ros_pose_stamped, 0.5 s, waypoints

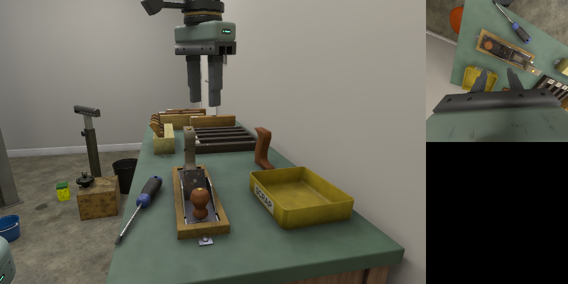R 532 143 230, 2 4 -100, -50 87 3, 45. Camera 464 -307 287, 17 94 -30, 98 -18 0
pose: {position: {x: 0.5325, y: 0.1434, z: 0.2302}, orientation: {x: -0.258, y: 0.966, z: 0.017, w: 0.014}}
gripper: {position: 0.0450}

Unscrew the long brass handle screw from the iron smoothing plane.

pose: {position: {x: 0.5157, y: 0.2735, z: 0.1783}, orientation: {x: -0.368, y: 0.930, z: 0.000, w: 0.002}}
